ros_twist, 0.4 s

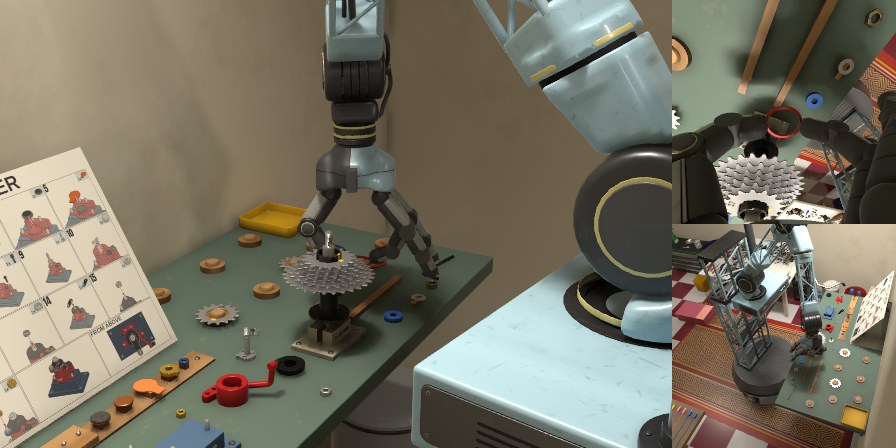R 548 -168 87, -7 3 -100, -84 -55 4, 32, tips 0 -29 158, 30 106 171, 0 26 160, -30 106 171. Camera -206 791 618, 60 -72 -36, -77 -64 0

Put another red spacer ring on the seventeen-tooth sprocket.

twist: {linear: {x: -0.018, y: 0.073, z: 0.214}, angular: {x: -0.04, y: -0.02, z: 0.43}}
gripper: {position: 0.018}
thumb: {thumb_x: 0.000, thumb_y: 0.000, thumb_z: 0.000}
index: {index_x: 0.000, index_y: 0.000, index_z: 0.000}
middle: {middle_x: 0.000, middle_y: 0.000, middle_z: 0.000}
ring: {ring_x: 0.000, ring_y: 0.000, ring_z: 0.000}
